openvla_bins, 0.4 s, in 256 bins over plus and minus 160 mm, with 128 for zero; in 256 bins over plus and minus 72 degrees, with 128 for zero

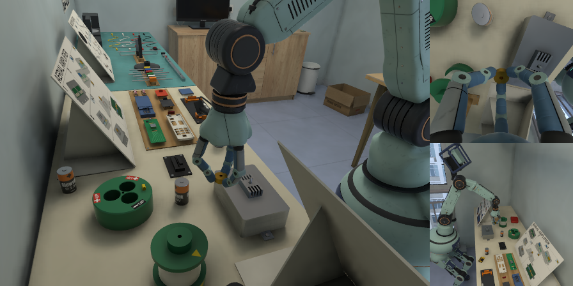R 13 66 566, -7 86 50, 99 1 13, 20, tips 0 -18 146, 15 9 147, -15 8 145. Base. Camera 1287, 6 -86 -51

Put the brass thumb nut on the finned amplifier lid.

175 117 158 128 130 130 9 128 129 128 127 127 127 129 128 128 128 128 128
